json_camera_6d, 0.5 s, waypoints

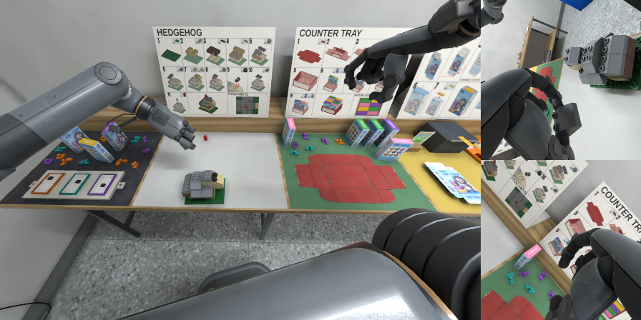R 282 -154 371, 1 64 77, -25 -74 62, 23, tips 17 19 108, 26 74 109, 6 44 74, -13 40 66. L -166 -62 525, 35 28 89, -80 -40 44, 14, tips 17 -25 107, 26 -67 109, 6 -45 63, -13 -42 57. Head -14 51. Camera 493, 0 -63 -77
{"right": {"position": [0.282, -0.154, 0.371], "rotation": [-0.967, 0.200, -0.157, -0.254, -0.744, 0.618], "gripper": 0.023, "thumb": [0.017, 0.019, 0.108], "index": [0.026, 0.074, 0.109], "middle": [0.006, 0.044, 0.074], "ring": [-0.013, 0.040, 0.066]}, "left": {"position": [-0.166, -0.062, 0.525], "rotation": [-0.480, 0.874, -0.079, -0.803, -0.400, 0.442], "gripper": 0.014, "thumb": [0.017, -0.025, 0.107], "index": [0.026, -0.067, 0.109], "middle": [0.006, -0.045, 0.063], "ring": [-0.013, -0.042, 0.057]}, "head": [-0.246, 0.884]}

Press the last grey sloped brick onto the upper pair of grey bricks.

{"right": {"position": [0.282, -0.154, 0.371], "rotation": [-0.967, 0.200, -0.156, -0.254, -0.745, 0.618], "gripper": 0.024, "thumb": [0.018, 0.019, 0.108], "index": [0.026, 0.074, 0.109], "middle": [0.006, 0.043, 0.074], "ring": [-0.013, 0.041, 0.066]}, "left": {"position": [-0.130, 0.021, 0.465], "rotation": [-0.832, 0.518, 0.200, -0.258, -0.680, 0.687], "gripper": 0.000, "thumb": [0.019, -0.041, 0.101], "index": [0.025, -0.050, 0.100], "middle": [0.006, -0.045, 0.063], "ring": [-0.013, -0.043, 0.056]}, "head": [-0.246, 0.884]}
